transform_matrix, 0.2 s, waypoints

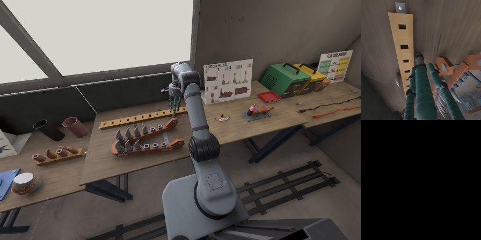R 652 16 83, -13 14 -98, -72 -70 -1, 44. Base. Camera 14 148 729, 62 -17 -76, -27 -96 0
matrix: 0.684 -0.718 -0.130 0.652 -0.704 -0.696 0.144 0.016 -0.194 -0.007 -0.981 0.083; gripper: 0.044
base: 0.000 0.000 0.000

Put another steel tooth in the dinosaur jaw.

matrix: 0.684 -0.719 -0.127 0.650 -0.704 -0.695 0.144 0.019 -0.192 -0.009 -0.981 0.062; gripper: 0.033
